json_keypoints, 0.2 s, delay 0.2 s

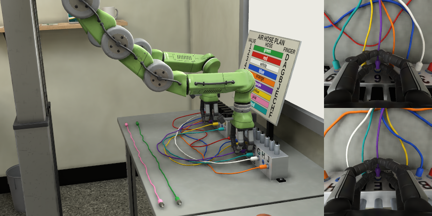R 602 -202 847, -1 0 -100, 1 100 0, 0, tips 19 -6 144, 18 5 144, -18 11 145, -18 -12 145. L 603 161 847, -2 0 -100, 1 100 0, 0, tips 19 7 144, 18 -6 144, -18 -12 145, -18 11 145. Base. Camera 27 -1530 1429, 20 94 -28, 97 -22 -4
{"right": {"points": [603.0, -202.7, 966.9, 601.5, -212.4, 846.9, 601.7, -192.4, 846.9], "thumb": [18.8, -6.2, 143.9], "index": [18.4, 4.5, 143.9], "middle": [-18.4, 10.8, 145.4], "ring": [-18.4, -11.9, 145.3]}, "left": {"points": [605.2, 161.2, 967.2, 603.4, 170.8, 847.2, 603.2, 150.8, 847.3], "thumb": [19.0, 6.7, 144.2], "index": [18.4, -5.7, 143.8], "middle": [-18.4, -11.6, 145.3], "ring": [-18.4, 11.0, 145.3]}, "base": [0.0, 0.0, 0.000]}

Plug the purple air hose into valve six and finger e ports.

{"right": {"points": [615.0, -203.1, 969.9, 615.1, -213.2, 849.9, 615.3, -193.2, 849.9], "thumb": [18.5, 9.0, 134.7], "index": [18.4, -19.2, 129.5], "middle": [-18.4, -19.1, 128.7], "ring": [-18.4, 18.0, 128.6]}, "left": {"points": [618.2, 161.3, 970.5, 617.9, 171.1, 850.5, 617.8, 151.1, 850.5], "thumb": [18.8, -9.7, 135.2], "index": [18.4, 17.9, 129.1], "middle": [-18.4, 17.4, 129.4], "ring": [-18.4, -18.3, 129.2]}, "base": [0.2, 0.0, 0.000]}
